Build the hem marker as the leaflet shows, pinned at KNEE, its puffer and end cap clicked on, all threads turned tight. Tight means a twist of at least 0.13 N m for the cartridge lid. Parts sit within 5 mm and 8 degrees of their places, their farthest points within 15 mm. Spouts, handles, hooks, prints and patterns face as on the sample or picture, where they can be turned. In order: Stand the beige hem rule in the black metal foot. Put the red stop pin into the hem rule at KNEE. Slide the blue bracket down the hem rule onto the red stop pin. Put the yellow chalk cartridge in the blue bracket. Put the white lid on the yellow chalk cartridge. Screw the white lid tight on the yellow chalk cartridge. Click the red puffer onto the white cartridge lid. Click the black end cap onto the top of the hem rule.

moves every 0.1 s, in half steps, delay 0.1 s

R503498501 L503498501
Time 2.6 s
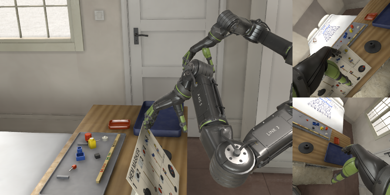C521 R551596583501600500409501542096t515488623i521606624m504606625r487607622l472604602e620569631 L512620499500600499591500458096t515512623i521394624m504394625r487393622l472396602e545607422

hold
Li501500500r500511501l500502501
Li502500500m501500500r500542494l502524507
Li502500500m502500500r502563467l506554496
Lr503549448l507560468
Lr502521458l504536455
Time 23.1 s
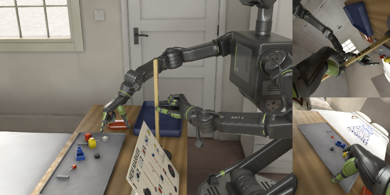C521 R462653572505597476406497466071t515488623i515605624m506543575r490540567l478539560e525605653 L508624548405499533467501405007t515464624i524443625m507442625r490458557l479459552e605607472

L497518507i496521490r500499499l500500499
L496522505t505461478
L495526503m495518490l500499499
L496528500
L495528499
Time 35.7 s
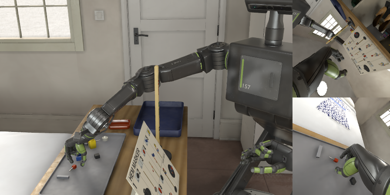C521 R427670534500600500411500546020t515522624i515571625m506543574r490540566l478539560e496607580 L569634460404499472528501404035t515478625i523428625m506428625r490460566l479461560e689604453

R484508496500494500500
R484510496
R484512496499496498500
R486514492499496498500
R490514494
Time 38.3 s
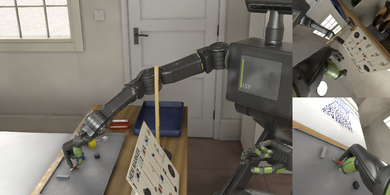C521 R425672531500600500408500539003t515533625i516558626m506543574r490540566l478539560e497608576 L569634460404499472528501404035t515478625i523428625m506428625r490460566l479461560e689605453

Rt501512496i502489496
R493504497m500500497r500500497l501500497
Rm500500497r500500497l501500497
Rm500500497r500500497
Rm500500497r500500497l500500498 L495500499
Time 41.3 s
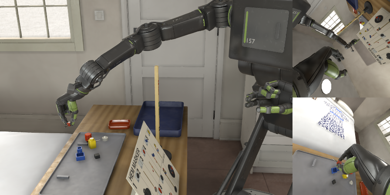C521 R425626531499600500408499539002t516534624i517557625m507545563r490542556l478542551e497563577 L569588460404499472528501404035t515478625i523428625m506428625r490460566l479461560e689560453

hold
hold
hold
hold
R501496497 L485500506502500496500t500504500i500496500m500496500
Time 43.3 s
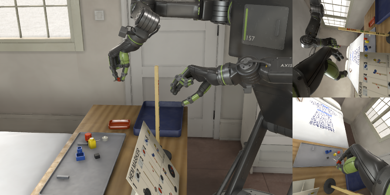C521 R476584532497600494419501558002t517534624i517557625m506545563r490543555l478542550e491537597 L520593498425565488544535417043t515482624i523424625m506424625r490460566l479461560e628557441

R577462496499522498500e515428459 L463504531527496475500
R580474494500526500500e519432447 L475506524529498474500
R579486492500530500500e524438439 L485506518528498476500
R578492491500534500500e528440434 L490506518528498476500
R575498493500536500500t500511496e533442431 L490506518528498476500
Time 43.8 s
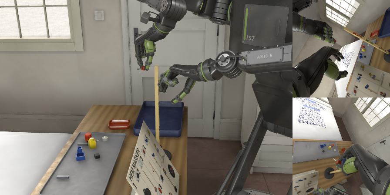C521 R498576531494600494434500575002t517534624i517557625m506545563r490543555l478542550e495520588 L514595506442582505555543428043t515482624i523424625m506424625r490460566l479461560e612546445

R571502495500538500500e539442433 L487504517527498475500
R559508502502538499500e536454443 L486508515527496475500
R546514507501538497500e532464455 L487506513528496476500
R533524513500536496500e524472467 L489506513530496475500
R523530519500536496500e519478477 L489506513527498475500e478458529
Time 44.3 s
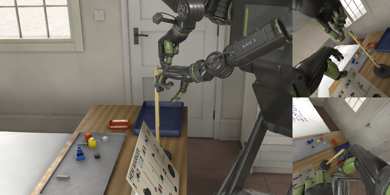C521 R514577532492600497463499593002t516534624i517557625m507545563r490543555l478542550e502509576 L513597512462589526567546441043t515482624i523424625m506424625r490460566l479461560e599524454

R518532522500536493500e509492488 L488508514527498475500e485480521
R513534522500536493500e500504496 L489510513529498474500e489494513
R512534523499536494500 L489510516529498474500e492502507
R513534525500536496500 L487510517527498475500e492510502
R514536524501536495500e487524505 L486512520527496475500e493516500
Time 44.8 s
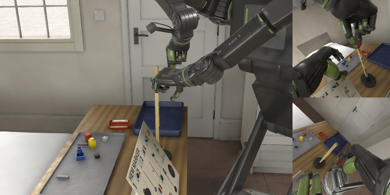C521 R520586538496600499497501600002t516534624i517557625m506545563r490543555l478542550e502509576 L512599517482586548578542454043t515482625i523424625m506424625r490460566l479461560e590519464

R513534522499536494500 L485514521527496475500e495520499
R507532524500532496500 L483516522529498474500e493526500
R498526524500528496500 L483516522528498476500e492532498
R490520518500520496500 L483516522528498476500e495534496
R485516514501514497500 L481516523527498475500e496534498
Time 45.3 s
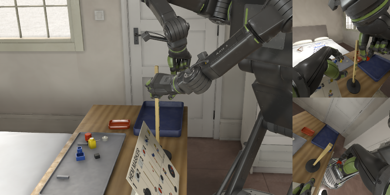C521 R523593544499600500526500597002t516534624i517557625m507545563r490543555l478542550e498515582 L510601524500574568588532465043t515482625i523424625m506424625r490460566l479461560e584527468

R485510509 L481518523527498475500e495540499
R484504505 L481518523527498475500e495544499
L481518523527498475500e496544500
Re504494491 L481518523527498475500e498544501
L482520525527498475500e499546503
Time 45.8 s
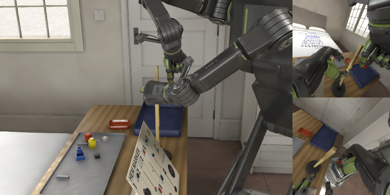C521 R520594546500600500530500595002t516534624i517557625m506545563r490543555l478542550e497517585 L507604532514553584595518473043t515482625i523424625m506424625r490460566l479461560e579540472

L482518525527498475500e499544505
R496504500 L485522525525498476500e502546503
L486524527523498479500e505548501
L488526531517498485500e507542500
L493528535512500488500e509534499
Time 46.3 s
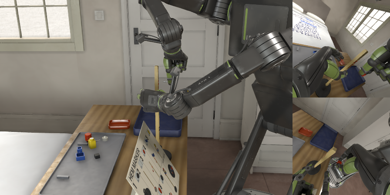C521 R520594546500600501530500595002t516534624i517557625m506545563r490543555l478542550e496517585 L505608540521529593597503477043t515482624i523424625m506424625r490460566l479461560e577555478

L499528533e511528491
L500526528503500498500e515520486
L499520522e514512485
L497516514e514504485
L495510508e512498481
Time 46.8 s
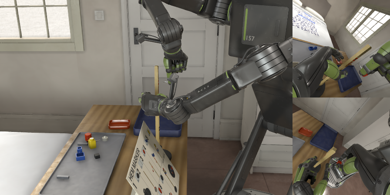C521 R520594546500600501530500595002t516534624i517557625m507545563r490543555l478542550e496517585 L506612547522523595597500477043t515482624i523424625m506424625r490460566l479461560e578564481

hold
hold
hold
Rt501510497i501489496
hold
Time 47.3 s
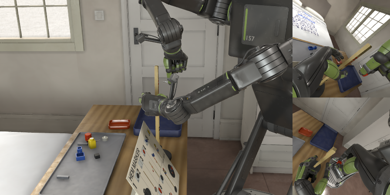C521 R520594546500600501530500595002t516534624i516557625m507545563r490543555l478542550e496517585 L506613548522524595597500477043t515482624i523424625m506424625r490460566l479461560e578565481

hold
R496502500
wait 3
L495504503t500493500i500505500m500505500
L495504508
Lt500494500i500505500m500505500
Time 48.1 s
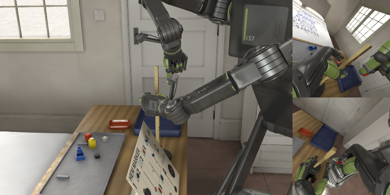C521 R520594546500600501530499595002t516534624i516557625m507545563r490543555l478542550e496517585 L506613548522524595597500477040t515481625i523426625m506426625r490460566l479461560e578565481

Lt500495500i500505500m500505500
L493504500t500496500i500505500m500505500
Lt500496500i500505500m500505500
Lt500495500i500505500m500505500
Lt500495500i500505500m500505500
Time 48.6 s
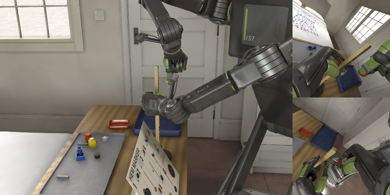C521 R520594546500600501530500595002t516534624i516557625m507545563r490543555l478542550e496517585 L506613549522524595597500477024t515472625i523433626m506434625r490460566l479461560e578565481

Lt500495500i500506500m500505500
Lt500495500i500506500m500505500
Lt500495500i500506500m500505500
Lt500498499i500502499m500500499
Lt501494498i499503499m500501499r500500499l500500499
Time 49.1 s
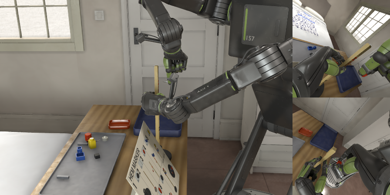C521 R520594546500600501530500595002t516534624i516557625m507545563r490543555l478542550e496517585 L506613549522524595597500477010t515466625i524442626m506441626r490460566l479461560e578565481

Lt501489496i499504498m500503498r500500497l501500497
Lt501487496i499506498m500505498
Lr500500497l501499497
Rt500510497 Li499507498m500506498r500500497
Lr500500497l500500498
Lr500500497l500500498
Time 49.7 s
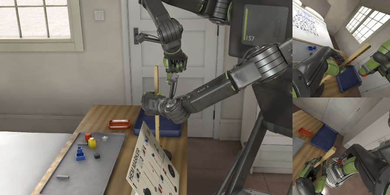C521 R520594546500600501530500595002t516534624i516557625m507545563r490543555l478542550e496517585 L506613549522524595597500477009t515465624i524442626m506441625r490460562l479460556e578565481

hold
Lm499505498r500499497l500499498
hold
hold
Lr499499499l500499498
hold
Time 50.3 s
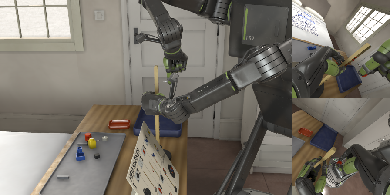C521 R520594546500600501530500595002t516534624i516557625m507545563r490543555l478542550e496517585 L506613549522524595597500477008t515465624i524442626m506441625r490459557l478459552e578565481

hold
Lr500499499
hold
L495504499e516500476
L496504498e517502474
Le517500474
L497506499
hold
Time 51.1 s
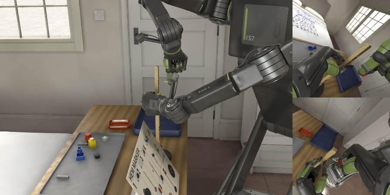C521 R520594546500600501530499595002t516534624i516557625m507545563r490543555l478542550e496517585 L506613549522524595597500477008t515465624i524442626m506441625r490458556l478458551e579566480

hold
L495504499
hold
Rt500512497i502487495
R493504500t501517494i503482492
R490506499t502518494i504481492
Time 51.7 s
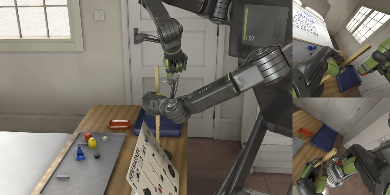C521 R520594546500600500530500595002t515534624i516557625m507545563r490543555l478542550e496517585 L507613549522524595597500477008t515465624i524442626m506441625r490458556l478458551e579566480

R488506500t502519493
R488506500
R488506500t505518494i496482492
R489506502t509517494i494482491
R489504502
